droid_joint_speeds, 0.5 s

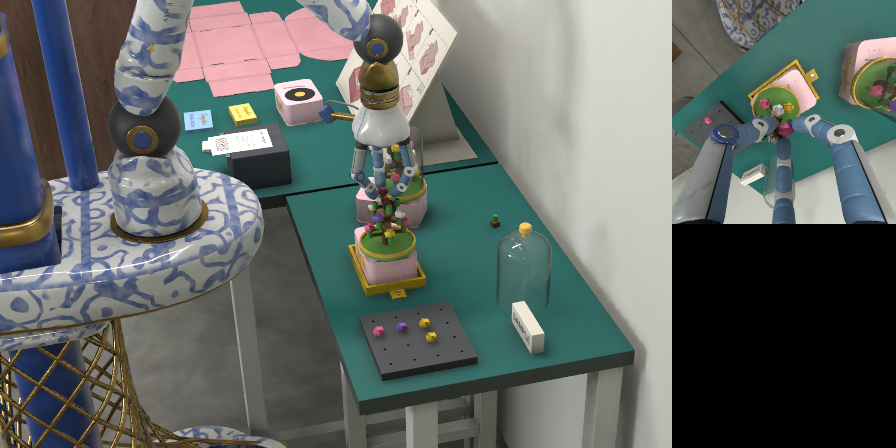R joints 7 12 -7 121 3 47 -42, 416 -83 160, -1 1 -100, 90 44 0, 22, tips 0 -19 147, 16 10 147, -17 9 147. Torso joints 524. Base. Camera 89 -1597 1053, 14 84 -53, 98 -19 -5

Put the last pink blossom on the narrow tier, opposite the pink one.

[0.04, -0.06, -0.04, -0.04, 0.00, 0.10, 0.04, 0.84, 0.000, 0.000, 0.000, 0.000, 0.000, 0.000, 0.000, 0.000, 0.000, 0.000, 0.000, 0.000, 0.000]
